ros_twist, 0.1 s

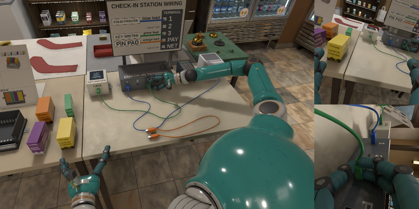R 688 -172 58, 70 66 -28, 18 22 96, 4, tips 0 -24 150, 12 -4 137, -12 -1 141. L 433 330 139, 87 -48 -11, -45 -87 21, 126, tips 0 75 145, 12 -74 147, -12 -74 147. Base. Camera 7 422 721, 53 -52 -67, -68 -73 3

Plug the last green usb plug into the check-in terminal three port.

right_twist: {linear: {x: 0.000, y: 0.000, z: 0.000}, angular: {x: 0.00, y: 0.00, z: 0.00}}
right_gripper: {position: 0.000}
right_thumb: {thumb_x: 0.000, thumb_y: -0.117, thumb_z: 0.020}
right_index: {index_x: 0.000, index_y: 0.062, index_z: 0.044}
right_middle: {middle_x: 0.000, middle_y: 0.072, middle_z: 0.044}
left_twist: {linear: {x: 0.000, y: 0.000, z: 0.000}, angular: {x: 0.00, y: 0.00, z: 0.00}}
left_gripper: {position: 0.126}
left_thumb: {thumb_x: 0.000, thumb_y: 0.000, thumb_z: 0.000}
left_index: {index_x: 0.000, index_y: 0.000, index_z: 0.000}
left_middle: {middle_x: 0.000, middle_y: 0.000, middle_z: 0.000}
cmd_vel: {linear: {x: 0.000, y: 0.000}, angular: {z: 0.00}}
